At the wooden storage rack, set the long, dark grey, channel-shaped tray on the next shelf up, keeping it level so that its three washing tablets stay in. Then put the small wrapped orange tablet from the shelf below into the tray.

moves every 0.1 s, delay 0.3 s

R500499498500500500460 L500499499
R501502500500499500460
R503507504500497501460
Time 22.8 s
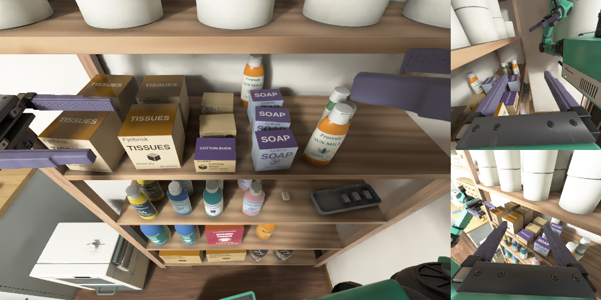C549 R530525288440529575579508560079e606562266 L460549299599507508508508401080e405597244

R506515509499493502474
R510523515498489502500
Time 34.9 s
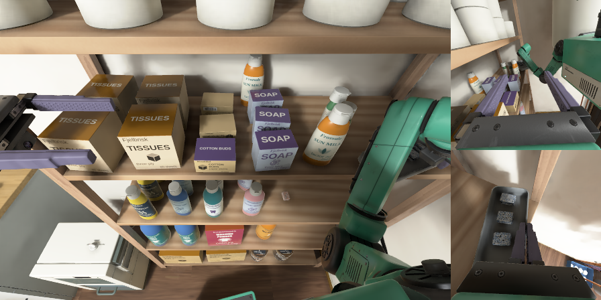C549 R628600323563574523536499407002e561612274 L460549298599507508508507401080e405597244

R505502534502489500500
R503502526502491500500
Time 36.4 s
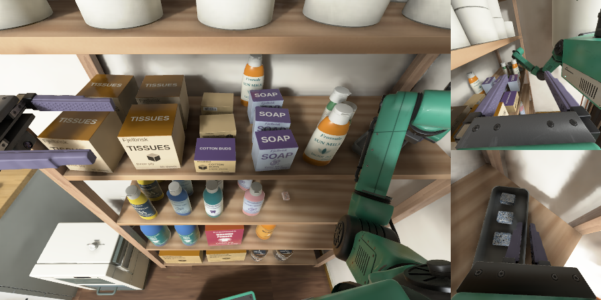C549 R632606349554573541560500420014e567608278 L460549298599507508508507401080e405597244

hold
hold
R500498498
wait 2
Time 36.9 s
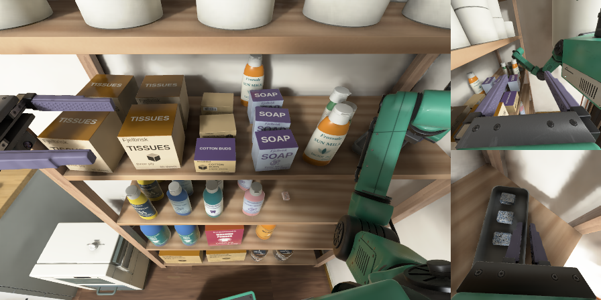C549 R632606349554573541560500420014e567608278 L460549298599507508508507401080e405597244

hold
R500494499
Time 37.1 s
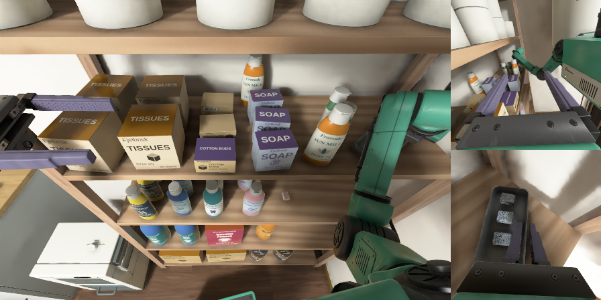C549 R632606349555573541560500420014e567608278 L460549298599507508508507401080e405597244

R500488498
R500483498
R500482497
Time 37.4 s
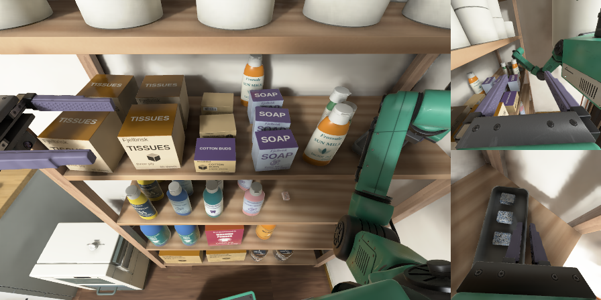C549 R633606349554573541560500420014e567608279 L460549298599507508508507401080e405597244

R501487492500501500500
R501495483499503499500
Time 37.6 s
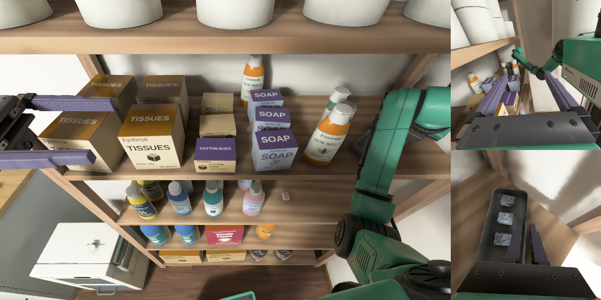C549 R632603349555573541560500420014e567607279 L460549298599507508508507401080e405597244

R503498470498505497500
R505498458497507496500
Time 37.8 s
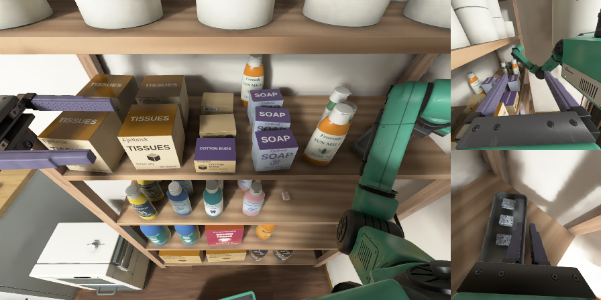C549 R633599349555573541560500420014e568605281 L460549298599507508508507401080e405597244

R505498449497509496500
R505498444497510495500e495514478
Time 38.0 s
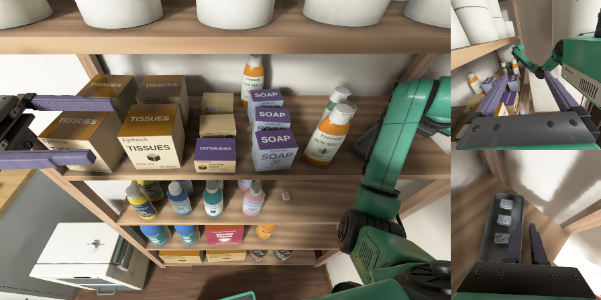C549 R633598345556573539559499419014e569606280 L460549298599507508508507401080e405597243

R505500443496510495500e493513477
R504504446495510495540e493512475
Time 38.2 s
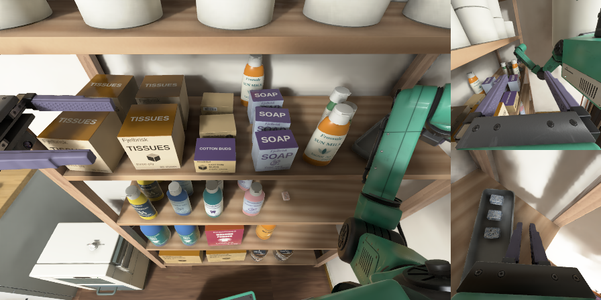C549 R634598337560572535555495416014e569609276 L460549298599507508508507401080e405597243

R499519456495504498540e487514470
R493536468494498503538e481514465
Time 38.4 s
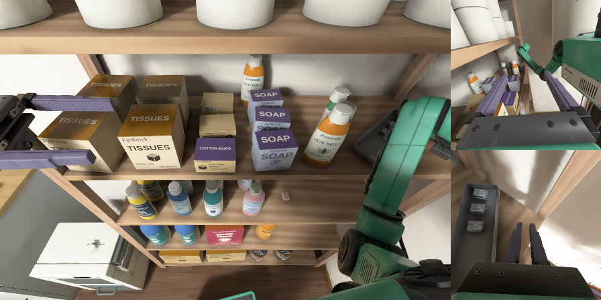C549 R635597325565570529548492413014e567612271 L460549298599507508508507401080e404597244

R489546480494494505500e486510456
R487550489494491506500e495505448
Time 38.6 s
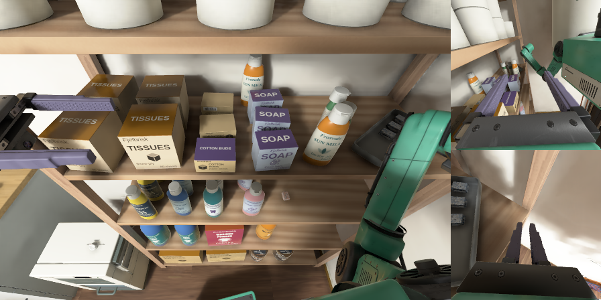C549 R635598314569568522542487410020e566615266 L460549298599507508508507401080e405597244

R486552491494490507500e502499446
R486552492495490507500e503494450
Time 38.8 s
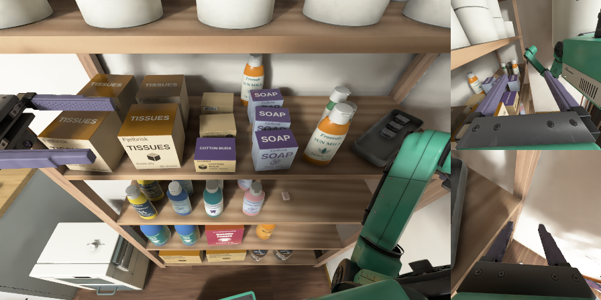C549 R634606306568571521543485411057e561618258 L460549298599507508508507401080e405597244

R485552492495490507500e503491457
R485552493495490507500e503489464
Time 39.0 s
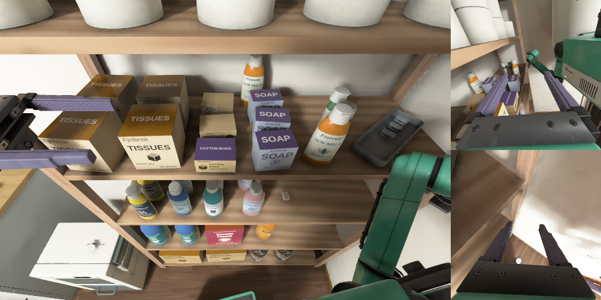C549 R631617304563574522550482415058e560619246 L460549298599507508508507401080e405597244

R483551494495490508500e507487470
R481550496495489508500e507489478
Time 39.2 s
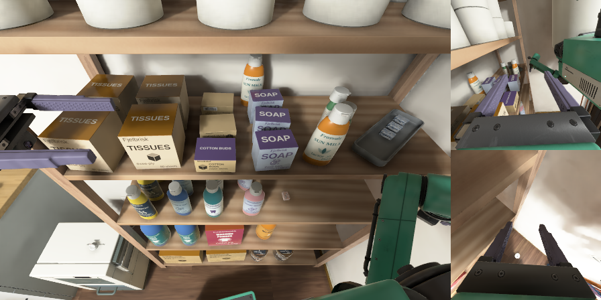C549 R628629303558578523557482420058e560618235 L460549299599507508508507401080e405597244

R477546502495488507500e510490484
R471541508497487506500e508493491
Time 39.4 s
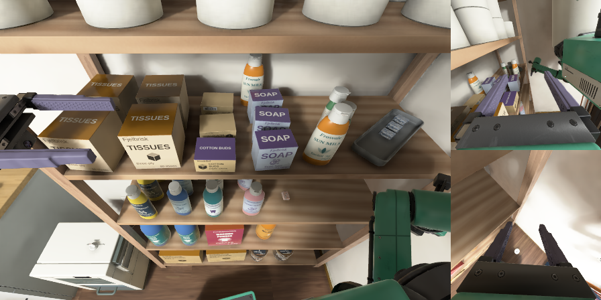C549 R625640302552582524564481425058e561616226 L460549299599507508508507401080e405597244

R467533516501485505500e508493493
R464525523504484504500e509494495
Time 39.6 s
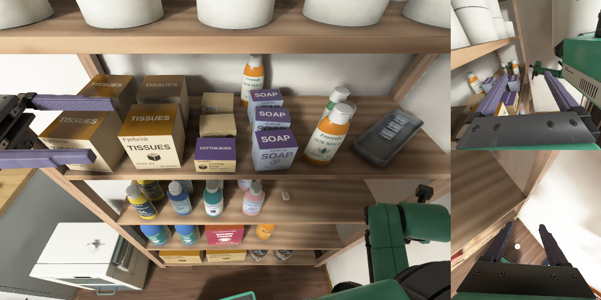C549 R621652301545586524571482432058e563613221 L460549299599507508508507401080e405597244

R461517528506484503500e507497500
R458512531506484502500e512498505
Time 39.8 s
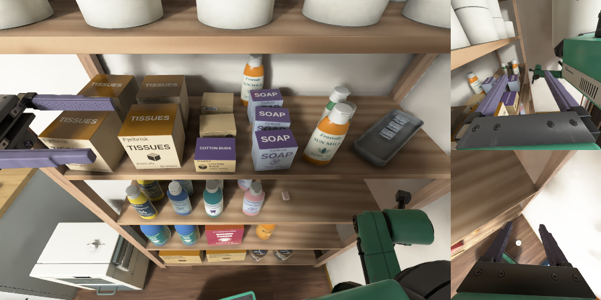C549 R614661303539588526578484439058e564612219 L460549299599507508508507401080e404597244

R457510533506483502500
R457510534506483503500
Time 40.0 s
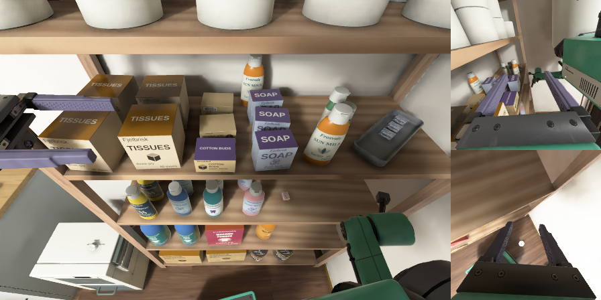C549 R606667308533589532585487449058e567610218 L460549299599507508508507401080e405597244

R457509534506484503500e508504517
R457509533506484503500e512503520
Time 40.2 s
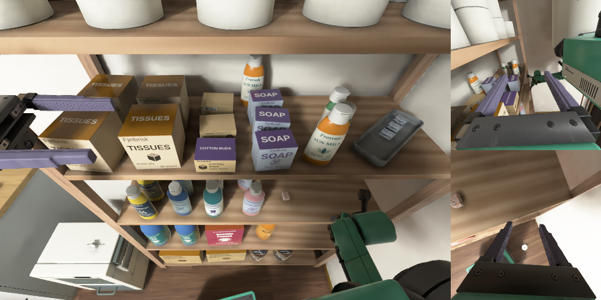C549 R597671315527588540591490459058e569610219 L460549299599507508508507401080e405597244

R458509533506484503500
R460508532506485502500e506504524
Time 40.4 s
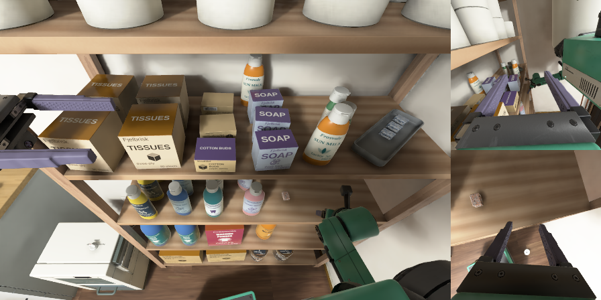C549 R588673322520586546595494470058e570611222 L460549299599507508508507401080e405597244

R467506526505487502500e509501522
R476504519504490502500e506501517
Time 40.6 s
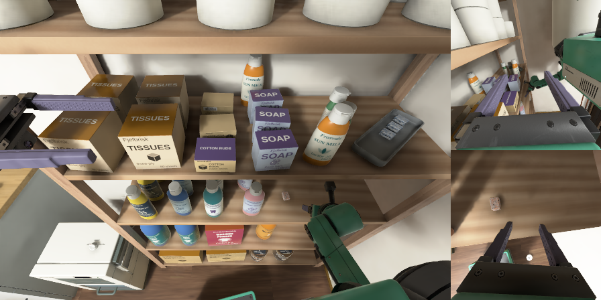C549 R578676330513585551598496482058e573612226 L460549299599507508508507401080e405597244

R485502512503494501500e502502511
R492499507502497501500e500501507
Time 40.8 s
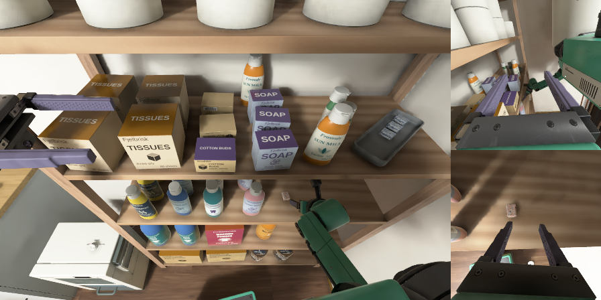C549 R569678337505583556600498493058e574613232 L460549299599507508508507401080e405597244

R496499503501498501500
hold
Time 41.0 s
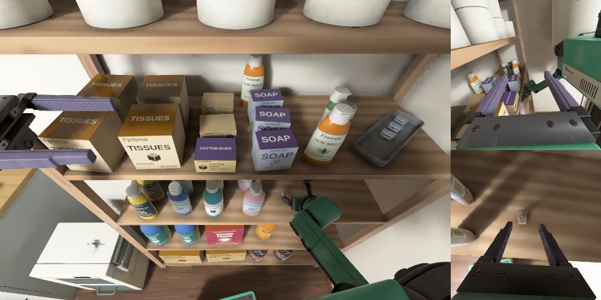C549 R563680341500581558600500501058e575613235 L460549299599507508508507401080e405597244

hold
hold
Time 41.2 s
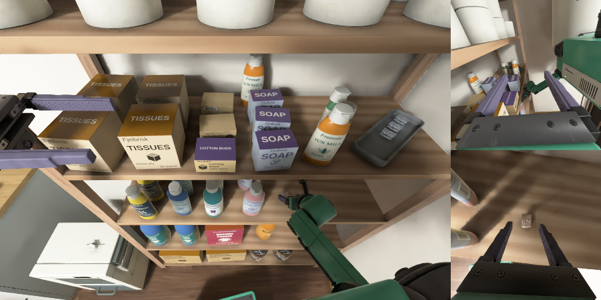C549 R561680343498581559600500503058e575613237 L460549298599507508508507401080e405597244

R501503502
R502507506500501500500
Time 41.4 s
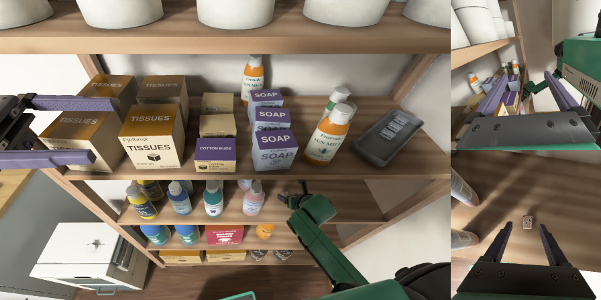C549 R561680343497580559600500504058e575613237 L460549298599507508508507401080e405597244

R502510508
R501511508500501499478
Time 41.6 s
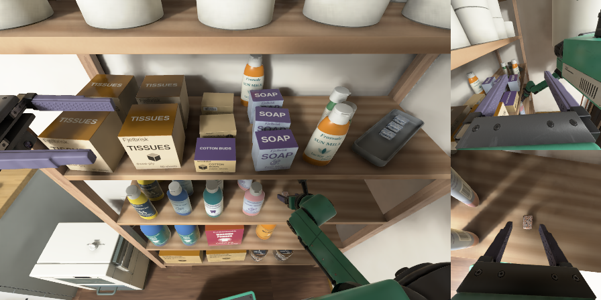C549 R561680343497580559600500504058e575613237 L460549299599507508508507401080e405597244

R501510507
R502507506
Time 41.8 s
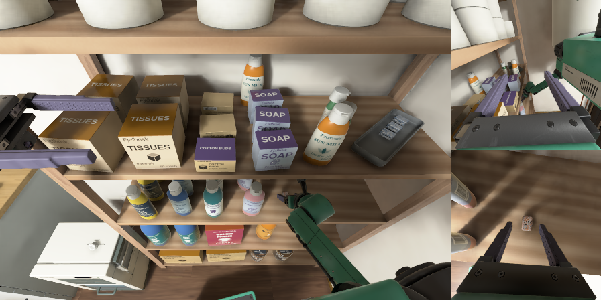C549 R562682345498580559600500503058e574614239 L460549299599507508508507401080e405597244

R501504503
hold
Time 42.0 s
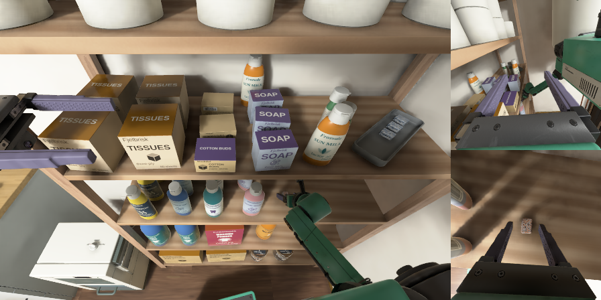C549 R562685347499581559600500503040e573615241 L460549299599507508508507401080e405597244

hold
hold
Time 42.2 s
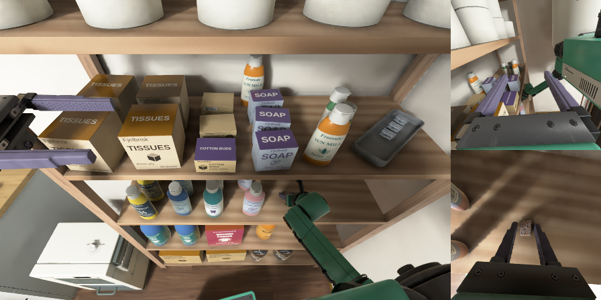C549 R562686348499581559600500502036e572615243 L460549298599507508508507401080e405597244

hold
hold
hold
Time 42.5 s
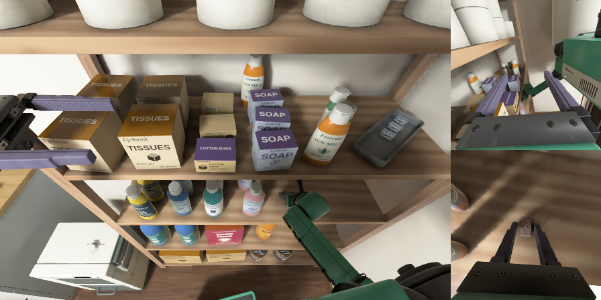C549 R562687348499581559600500503036e572615243 L460549298599507508508507401080e405597244

hold
R501500499
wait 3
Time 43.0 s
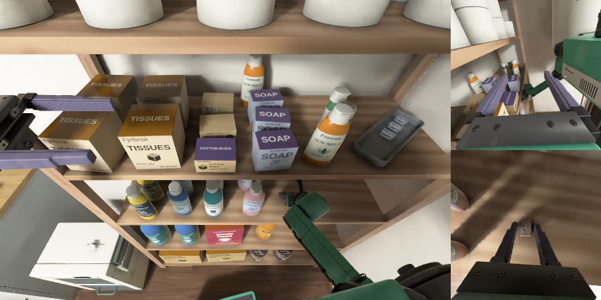C549 R562687348499581559600500503036e572615243 L460549298599507508508507401080e405597244

R500499500501500500496
hold
hold
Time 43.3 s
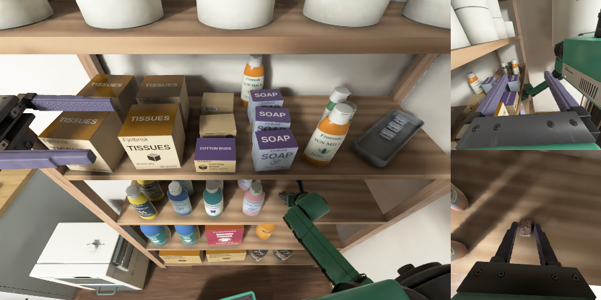C549 R562687348499581559600500503036e572615243 L460549298599507508508507401080e405597244

R501499499500500500496
hold
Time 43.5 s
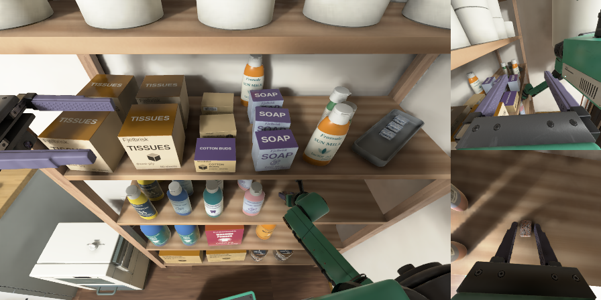C549 R562687349499580560600499503036e572615243 L460549298599507508508507401080e405597244

R500499499500500500496
hold
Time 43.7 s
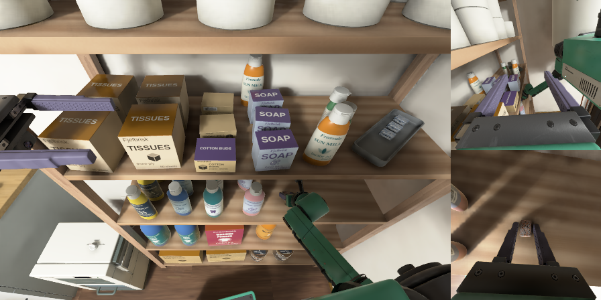C549 R562687349499580560600499503027e572616243 L460549298599507508508507401080e405597244

R500499499500500501496
hold
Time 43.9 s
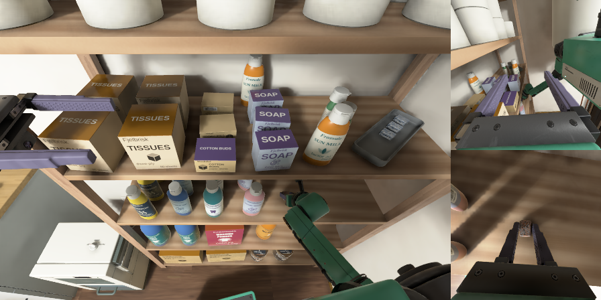C549 R562687349499580560600499503025e572615243 L460549298599507508508507401080e405597244

R501500499500500500500
R501496496
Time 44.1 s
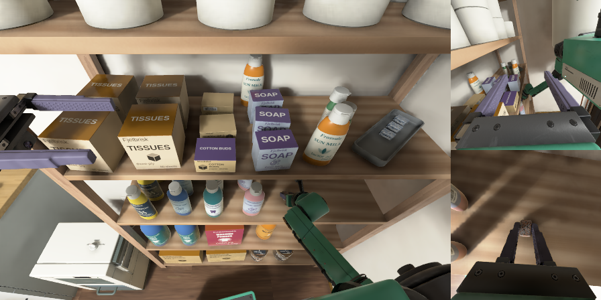C549 R562687349499580560600500503025e572615243 L460549298599507508508507401080e405597244

R501490489
R501486486
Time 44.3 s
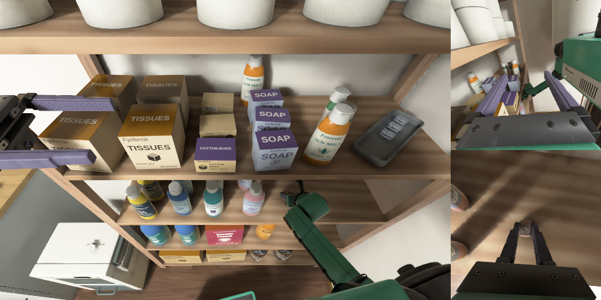C549 R562687349498580560600500503025e572615243 L460549298599507508508507401080e405597244

R501485485
R500489489e501498489
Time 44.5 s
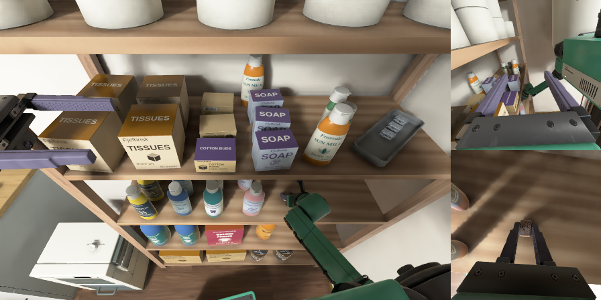C549 R562685347498580560600500503025e573615243 L460549298599507508508507401080e405597244

R500495495
hold
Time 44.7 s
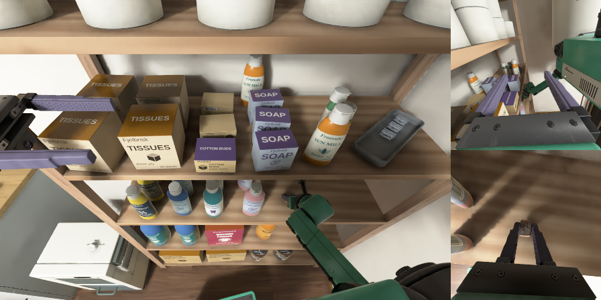C549 R562682344498580560600500503025e574614239 L460549298599507508508507401080e405597244

hold
hold
